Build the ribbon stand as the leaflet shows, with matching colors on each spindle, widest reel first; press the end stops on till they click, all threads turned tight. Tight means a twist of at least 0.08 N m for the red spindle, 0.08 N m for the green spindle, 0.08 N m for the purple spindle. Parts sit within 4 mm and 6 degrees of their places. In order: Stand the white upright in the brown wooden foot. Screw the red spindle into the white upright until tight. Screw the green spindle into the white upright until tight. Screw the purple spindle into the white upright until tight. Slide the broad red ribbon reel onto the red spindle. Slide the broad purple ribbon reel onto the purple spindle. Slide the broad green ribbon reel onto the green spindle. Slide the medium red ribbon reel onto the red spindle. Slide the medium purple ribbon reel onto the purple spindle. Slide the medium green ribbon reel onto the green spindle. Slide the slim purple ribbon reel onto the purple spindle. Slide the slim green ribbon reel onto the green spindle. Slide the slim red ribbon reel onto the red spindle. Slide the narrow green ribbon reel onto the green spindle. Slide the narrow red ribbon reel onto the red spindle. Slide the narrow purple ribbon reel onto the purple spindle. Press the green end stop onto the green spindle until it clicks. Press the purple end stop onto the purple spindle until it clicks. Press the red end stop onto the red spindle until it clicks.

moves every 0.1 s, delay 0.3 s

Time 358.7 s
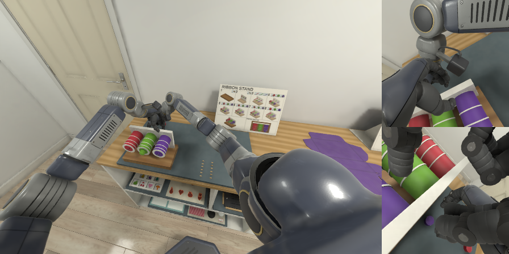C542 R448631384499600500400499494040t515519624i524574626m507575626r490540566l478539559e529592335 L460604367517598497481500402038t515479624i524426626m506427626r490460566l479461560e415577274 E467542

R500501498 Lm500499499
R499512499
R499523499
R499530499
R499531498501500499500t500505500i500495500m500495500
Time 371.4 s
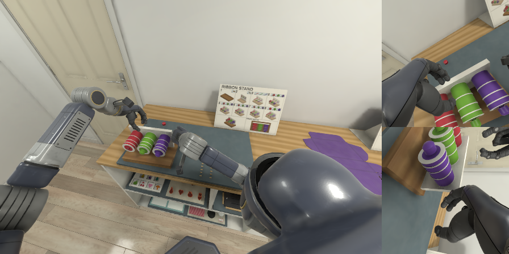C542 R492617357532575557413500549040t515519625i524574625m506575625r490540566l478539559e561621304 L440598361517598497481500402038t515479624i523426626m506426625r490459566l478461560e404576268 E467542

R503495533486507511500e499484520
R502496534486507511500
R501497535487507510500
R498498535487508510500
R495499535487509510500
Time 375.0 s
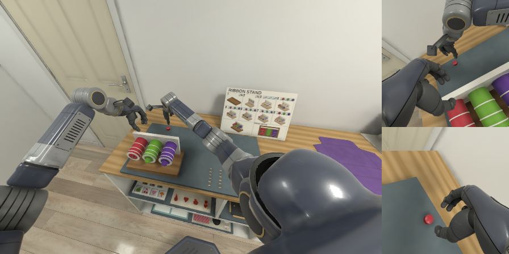C542 R460631411500600500469500595040t515519625i524574625m506575625r490540566l478539559e525594334 L440598361517598497481500402038t515479624i523426626m506426625r490459566l478461560e403576268 E467542

hold
R499511499
R498524500
R498531499
R500530499t500506499i500497500m500496500
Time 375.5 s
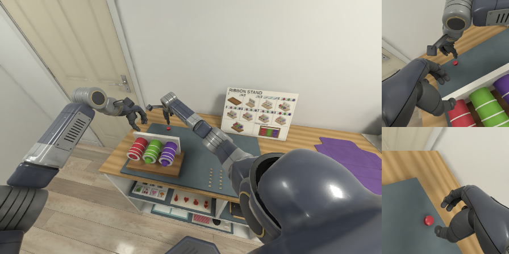C542 R460631411500600500469500595040t515519625i524574625m506575625r490540566l478539559e525594333 L440598361517598497481500402038t515479624i523426626m506426625r490459566l478461560e404576267 E467542

R500523498t500507499i500496500
R500516498t500506500i500496500m500495500
R500508498i500496500m500495500
Rt500503500i500496500m500495500
R500499499t500504500i500496500m500495500
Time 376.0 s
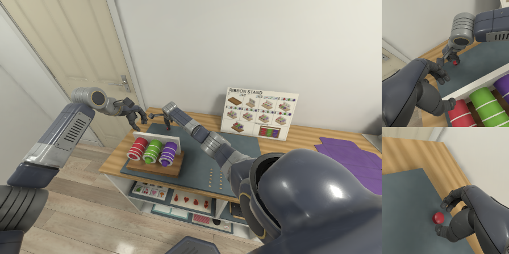C542 R459647411500600500469500595031t515525624i524571625m506571625r490540566l478539559e523599330 L440598361517598497481500402038t515479624i523426626m506426625r490459566l478461560e404576267 E467542

R501500499i500496500m500495500
Rt499504500i500496500m500495500
Rt499499500i500498500m500501500
Rt500507498m500497498r500500499
Rt501515495i499495498m500494497r500500497l501500498
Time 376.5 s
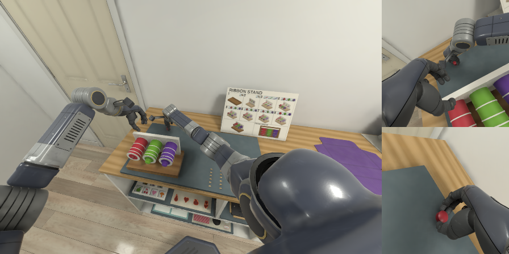C542 R459649411500600500469500595022t516528625i524566625m506565625r490540566l478539559e523599330 L440598361517598497481500402038t515479624i523426626m506426625r490459566l478461560e404576267 E467542

R501497498 L500501499
R502488497502498501500t501513497r500500497l501500497 L498511499
R504479496505495501500i499493499m500493498r500500497 L496522500
R507474494508492501500l500500498 L496528501
R510472491511489502500t502514496i499492498m500492497r500500497l500500498e528512495 L497529500
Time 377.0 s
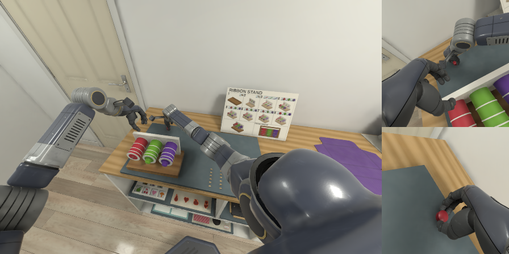C542 R459648411500600500469500595019t515531624i524565625m506564625r490540564l479539558e523599330 L440598361517598497481500402038t515479624i523426626m506426625r490459566l478461560e404576267 E467542

R512471488513487502500t502516495m500492497l500500498 L498523499
R511471485514488501500t502518494i498491497m499491496r500501497l500501498 L500515499t500497501i500506500m500504500
R510471481514489501500l500501498 L500507499m500505500
R509471478515489500500t502518494r500501498l500501498 Lt500496500i500507499m500505500
R508470474515490499500r500501498 Lt500495500i500507500m500505500
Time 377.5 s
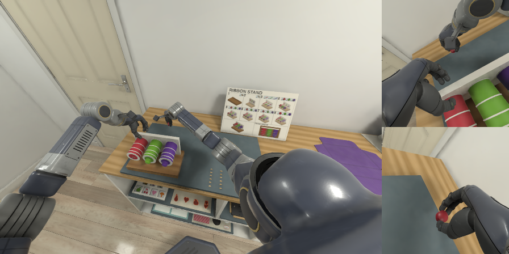C542 R464633408495598520452480585019t516531624i524564625m506564625r490540559l479540554e540608325 L438613362517598496481500402038t515479624i523427626m506427625r490459566l478461560e405584265 E467542

R507471469515491498500 Lt500495500i500506500m500505500
R506473464516492497500 Lt500495500i500505500m500505500
R503474459516494496500r499502499l500501499e512515479 Lt499495500i500506500m500505500
R500476454516496494500e507514479 Lt499495500i500501500m500505500
R497480450516497493500e501516477 Lt500495500m500505500
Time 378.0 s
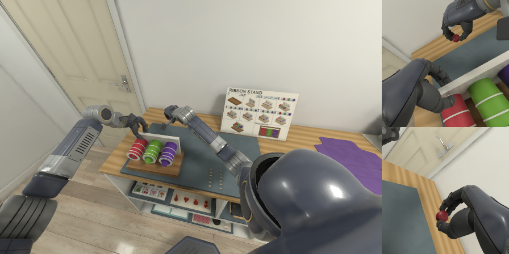C542 R468618397490590543438460568018t516531624i523565625m505563625r490542556l478541552e549615317 L438614362517598496481500402023t516473625i523437626m506434625r490459566l478461560e405585265 E467542

R493484447516498491500e494516477 Lt500494500m500506500
R491488445515500490500e490515480 Lt501489496i499509497m500505497r500500499l501500499
R487492445514501489500e486512483 L500500498t502478491i498516495m499511494r500500497l501500497
R485496446514502488500e482509487 Lt504469485i497519493m499516491
R481501447513502488500e480506493 Lm499515492r500500497l501500497
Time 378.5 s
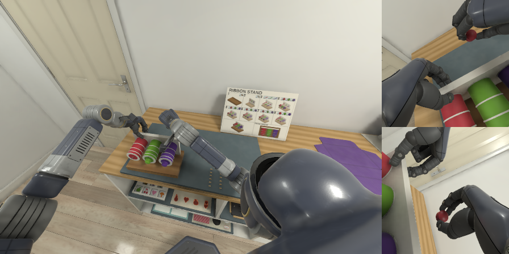C542 R468606373495572569428450548018t516531624i523565625m505563625r490543556l478542551e551624304 L438614362517598497481500402014t515467625i524438626m506440626r490459566l478461560e405585265 E467542

R479505448513502487500e477503500 Li496518493m499515492r500500497l501500497
R476509451513503486500t500518494i499490497m501492497e473499505
R474513455513502486500e469497508 Lr500500497l500500498
R471517460513501487500e468495508
R469521465513501488500e466494507 Lr500499497l500499498
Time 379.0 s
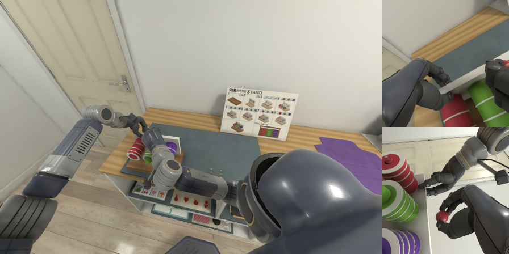C542 R461603344510551585419455537018t516531624i523565625m505563625r490543556l478542551e542629297 L438614362517598497481500402010t515465624i523440626m507441625r490460562l479461556e405585265 E467542

R466525472514500488500
R464528479514499488500
R464530489514498490500 Lr499499499l500499499
R466531496514497493500
R474526501511496495500
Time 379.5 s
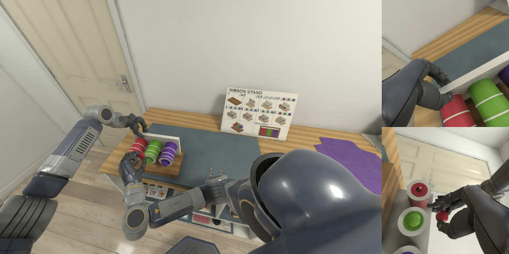C542 R445613324522523595410468529018t515531624i524564625m506564625r490543556l478542551e525627300 L438614362517598497481500402010t515465624i522440626m507441625r490459558l479460552e405585265 E467542

R483517504507497497500 Lt503470486m498516492r500499499l500499499
R493508509503498499500
R500502512501499499500
R503500509
Rt502518494
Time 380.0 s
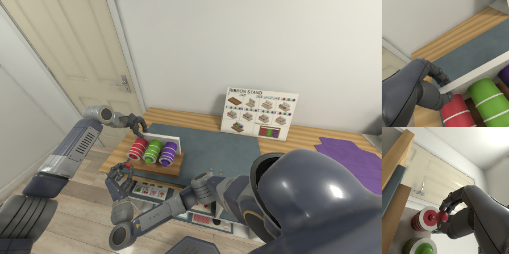C542 R428626323519497598405474518018t515531624i524564625m506564625r490543556l478542551e513623301 L438614362518598497481500402010t515465624i522440626m508441625r490458556l478459551e405585265 E467542

hold
hold
R503499503500498500500
R505499506500496500500
R504499506
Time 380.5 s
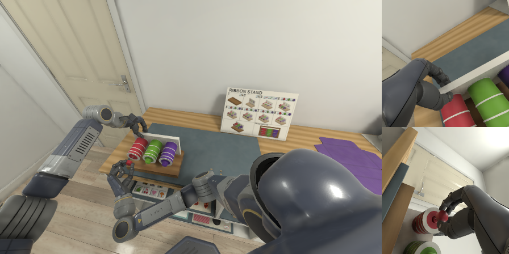C542 R428627326519497598405474517018t515531624i524564625m506564625r490543556l478542551e515623302 L438614362517598497481500402010t515465624i522440626m508441625r490457556l478458551e405585265 E467542

R502499505
R501499505
R501499505
R502499504
R502499504
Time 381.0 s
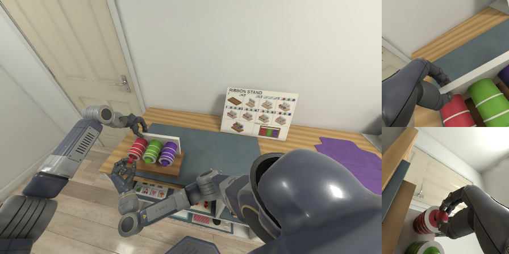C542 R430627329515497599404475514018t515531624i524564625m506564625r490543556l478542551e519624303 L438614362517598497481500402010t515465624i522440626m508441625r490457556l478458551e405585265 E467542

hold
Rt503518494
hold
hold
R501500502t501509498i499495499m500496499
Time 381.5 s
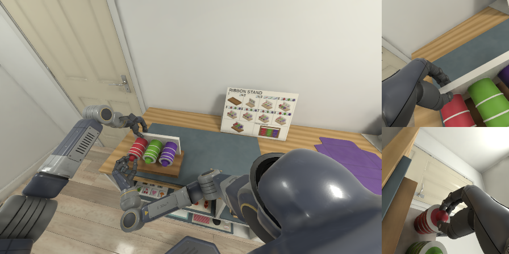C542 R430626332515497599404474514018t515531624i524564625m506564625r490543556l478542551e520624304 L438614362517598497481500402010t515465624i522440626m508441625r490457556l478458551e405585265 E467542

R501500503t499500500i500499500m500499500
R501499504t500498500i500502500m500502500
R502499506t500498500i500503500m500503500
Rt500497500i500504500m500504500
Rt500494500i500505500m500505500r500499502l500499501
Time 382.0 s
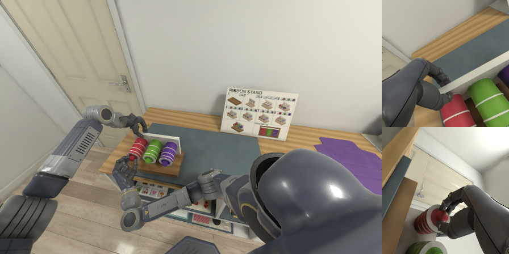C542 R430626332515497599404474514019t516530624i524565625m506564625r490543556l478542551e520624304 L438614362517598497481500402010t515465624i522440626m508441625r490457556l478458551e405585265 E467542

R500500497t500492500i500503500r501496504l501497503e497498502
R499500491t500491501r500499505l500499504e494498500
R498499485t500495501r500499503l501499503e493499497
R498499484t500504500i500495500m500496500r500500507l501499506
R498500488t500507500l501499505 Lt502470487i499518493m497517491
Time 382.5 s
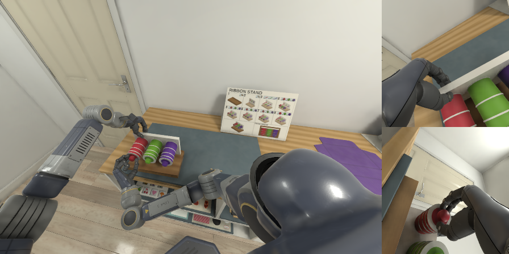C542 R430627332515497599404475514032t515524624i524571625m506570625r490540559l478540553e519623304 L438614362518598497481500402010t515465624i522440626m508441625r490457556l478458551e405585265 E467542

R499500494i500494500m500495500
Rt500505500i500494500m500495500
R500499499500501500500t500505500i500494500m500495500 Li497516494m502514493
Ri500494500m500495500
Rt500504500i500494500m500495500
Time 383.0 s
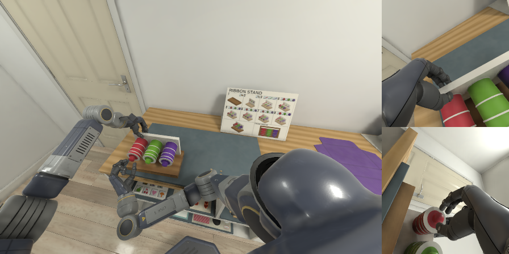C542 R429627327515497599404475514024t515527624i524566626m506566625r490540566l479539559e517624303 L438614362518598497481500402010t515466624i524441626m503441625r490457556l478458551e405585265 E467542

R501500500500501501500t500505500i500494500m500495500 Lm499515492
Rt500505500i500494500m500495500
Rt500505500i499494500m500495500
R500499500t500505500m500495500
R500499502t500505500m500495500
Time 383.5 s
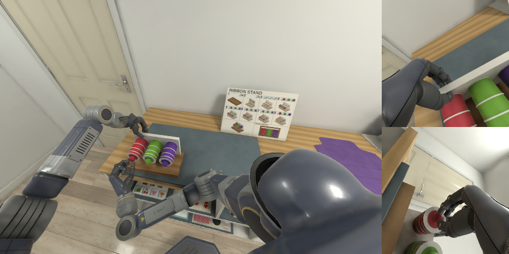C542 R429627327517498599405474516007t515534625i524555626m506557625r490540566l479539560e517624302 L438614362517598497481500402010t515466624i524441626m505441625r490457556l478458551e405585265 E467542

R501499504t500505500 L500499497
R502499505t500508497i499496498m500497498r500500499 L500499496
R503499508t501516494i498492497m499494497r500500497l500500498 L500500496
R504499511t502522490i497486494m499491495 L500500495t501472487i497518493
R505499514t502516494i497489496m499494498r500500497l501500497 L499500493
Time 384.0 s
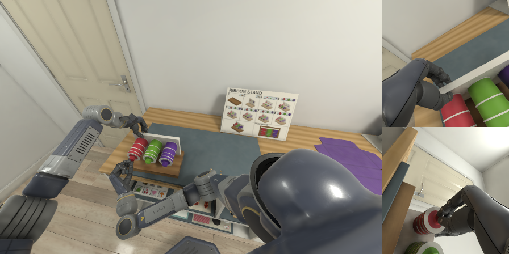C542 R429627328516497599405474515000t515540625i523551626m506550625r490540566l479539560e517623303 L438614362518598497481500402010t515465624i524440626m503440625r490457556l478458551e405585265 E467542

R504498516t501509497i497494498m500498500r500500497 L499500493
R504498518t501506498i497498499m500499500r500501498l500501498 Lt504472487i495521492m502518492
R504498517
Rr500500501l500501500 L500501493
Rl500500501 L500501493
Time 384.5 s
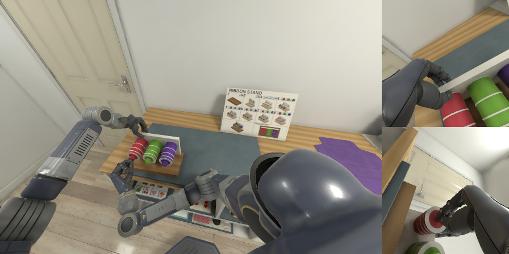C542 R429627329515498599404474514000t514542624i524547625m506548623r490540562l479539556e518624304 L438614362518598498481502402010t515461623i526436627m503436626r490457556l478458551e404586264 E467542

hold
hold
R504498511 L500501495
R504498506 L501501497
R503498502 L501501498
R502498497 L501501499
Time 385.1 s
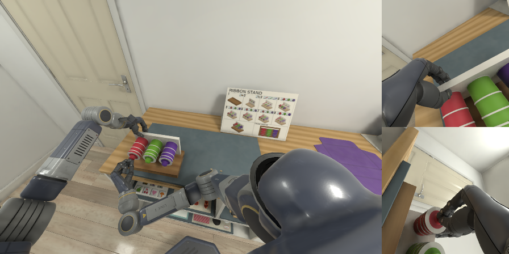C542 R429627330515498599404474514000t514541624i523546624m506548623r490541562l478540556e518624304 L438614361517598498481502402010t515459623i524434627m506434627r490457556l478458551e404586264 E467542

R501498493t501508498i499500500
R499499489i500503501 L501501498t503479490i498517494m500514494
R498500483t501500499i501507502m500506501r500500501l501500501 Lt501492498i500505499m500504499
R498500479t501484501i503519502m500520502r500500502l500500502 Lt500499500i500498500m500499500
R504500476t501479501i502525501m502529502l500499503 Lt500501500i499497500m500497500
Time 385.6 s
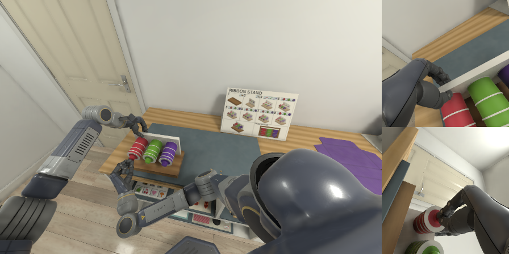C542 R429627328517498599405474516000t514541624i523547624m507549624r490541562l478540556e517624303 L438614362517598497481501402010t515462623i523437627m506437626r490457556l478458551e405585265 E467542

R512500474t500476500i500524500m500521500r500500502l500500502 Lt500502500i499497500m500497500
R517500470i498514498m499512499r500500502l500500501 Lt500504500i499497500m500497500
R519500469i499507498m499504499e504506492 L501498499t500514500i499491498m500490498r500500503l500502504
R516501474i500503499 L501490499t500514500i500492498r500501504l500501503
R511500482i500502500 L501481499t500511501i501496499m500496499r500502507l501502506
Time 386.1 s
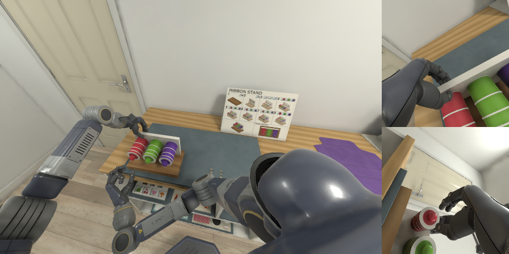C542 R431627317517498599405474516037t515522625i525572627m508576626r490541565l478539559e516625299 L438615362517598497481500402016t515463624i524433627m506433627r490457556l478458551e405585265 E467542

R506499490 L501480499i501500500m500502500l501501504e498487503
L501483499501500500500i500502500r500499503l500500503
L498489495504503499500t500501500r500500502l500500502
L495494491508507498500r500500502
L492496487511509497500
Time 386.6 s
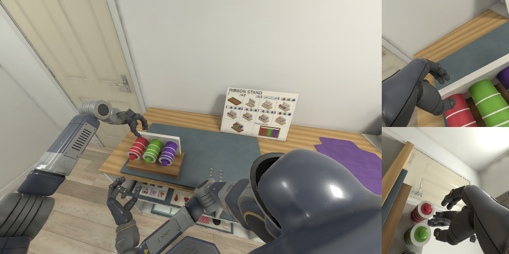C542 R438627305517498599405474515051t515514624i524579625m507580625r490541566l478539559e517627295 L438608362517598497481500402039t515479625i524426626m506426625r490459563l479461557e404581266 E467542

L492496484513511496500r500501501l500500501
L490496482513511495500
L489495480513511496500
L488494477513511496500
L487493475513511496500
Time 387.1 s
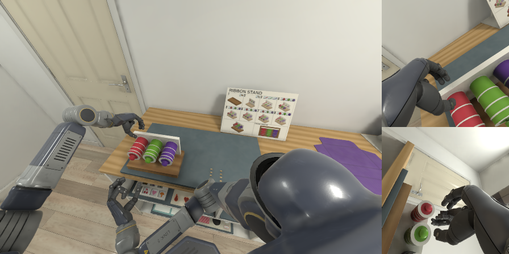C542 R438627305517498599405474516051t515514624i524579625m507580625r490541566l478539559e517627295 L435605357522597510469517407038t515480625i523427626m506427625r490459566l478461559e399589258 E467542

L485493473512512495500
L484493472512513495500e497515478
L485494474511513496500
L487495476511513496500
L489496479510513496500
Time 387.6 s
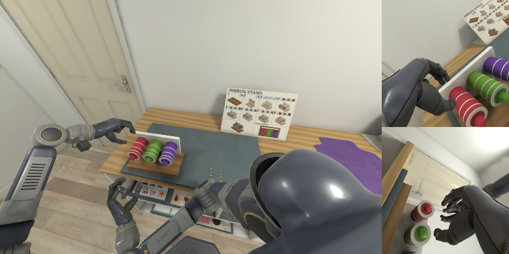C542 R438627306517498599405474516051t515514624i524579625m507580625r490541566l478539559e517627295 L427601344535589529451544425038t515480625i523427626m506427625r490460566l478461559e396603241 E467542

L490496482510513496500
L492496487508511497500
L495497491506508498500
L499498495503505499500
hold
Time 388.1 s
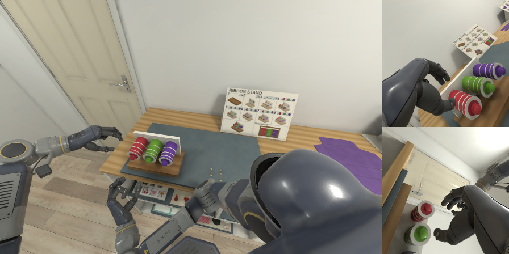C542 R438627306517498599405474516051t515514624i524579625m507580625r490541566l478539559e517627295 L420598332549579537440562449038t515480625i523427626m506427625r490460566l478461559e397607237 E467542

hold
L501500500500500500500
hold
hold
hold
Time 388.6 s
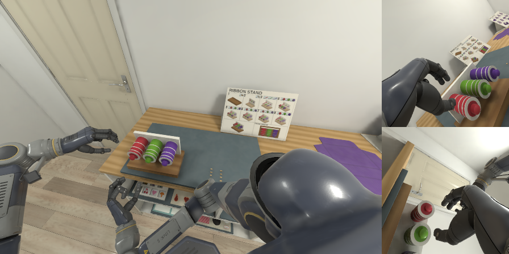C542 R438627306517497599405474516051t515514624i524579625m507580625r490541566l478539559e517627295 L419597330553576537438565456038t515480625i523427626m506427625r490460566l478461559e397607237 E467542

hold
R502500500 L502499500
L503499500
R502500500
hold
L501500500
hold
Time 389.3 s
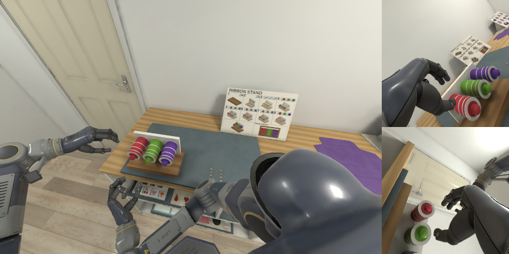C542 R438627306517497599405474516051t515514624i524579625m507580625r490541566l478539559e518627295 L420597331553576537438565456038t515480625i523427626m506427625r490460566l478461559e397607237 E467542

hold
hold
hold
hold
hold
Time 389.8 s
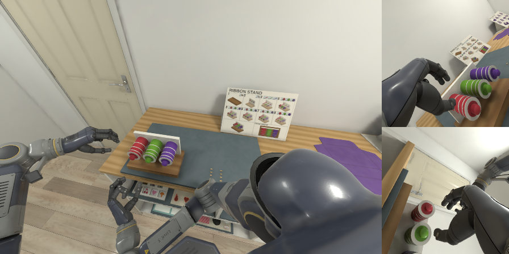C542 R438627306517498599405474516051t515514624i524579625m507580625r490541566l478539559e518627295 L420597331553576537438565456038t515480625i523427626m506427625r490460566l478461559e397607237 E467542

hold
hold
hold
hold
hold
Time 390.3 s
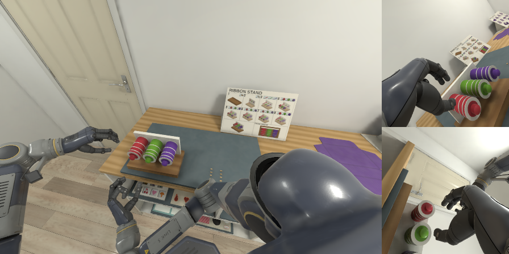C542 R438627306517498599405474516051t515514624i524579625m507580625r490541566l478539559e518627295 L420597331553576537438565456038t515480625i523427626m506427625r490460566l478461559e397607237 E467542

done
